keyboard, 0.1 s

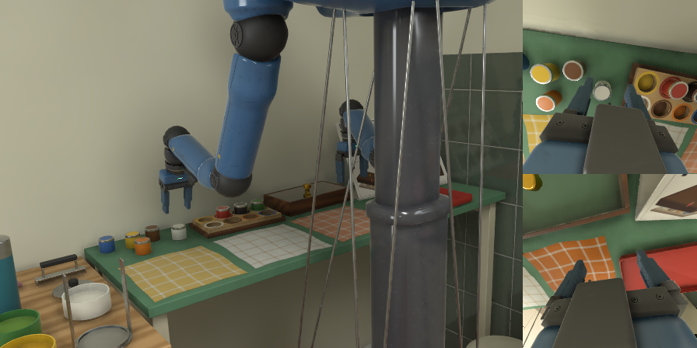R 287 427 1762, 0 100 1, 84 0 54, 94. L -284 443 1561, -13 97 23, 86 0 51, 60. Base. Camera 537, -1 22 97, 100 6 0

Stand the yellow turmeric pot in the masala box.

L> a15 f1 s10
